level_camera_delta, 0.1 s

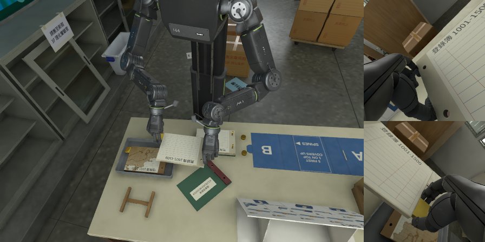R -161 771 567, 0 100 0, -20 0 -98, 31, tips 12 17 104, 19 60 105, 5 60 105, -9 36 47, -18 35 43. L 37 789 466, 0 100 0, 19 0 98, 28, tips 12 -11 91, 13 -68 91, 5 -36 62, -8 -34 56, -18 -33 50. Base. Camera 1720, -6 76 64, 100 8 0

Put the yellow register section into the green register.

R545522532500497499485t507520495i500491498m500493498r500500500l501499501 L539522539500498499501t506502499i500501500m500500500r500500500l500500500 B500500500
